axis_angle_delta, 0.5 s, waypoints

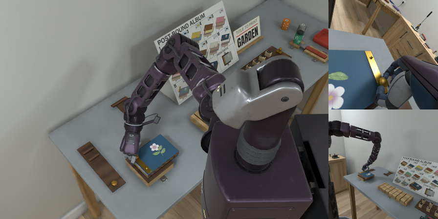R 310 -330 859, 0 0 -100, 22 98 0, 7, tips 14 25 90, 15 52 91, 6 37 53, -9 35 47, -18 35 43. Base. Camera 214 313 1895, -1 -64 -77, -100 2 0

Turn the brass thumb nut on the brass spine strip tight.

position: -0.2 -0.1 0.0; rotation: 0.00 0.00 -1.00 41.8; gripper: 0.0; thumb: 0.1 0.5 -0.2; index: 0.1 -0.7 -0.3; middle: 0.0 0.0 0.1; ring: 0.0 0.0 0.0; little: 0.0 0.0 0.0
base: 0.0 0.0 0.0
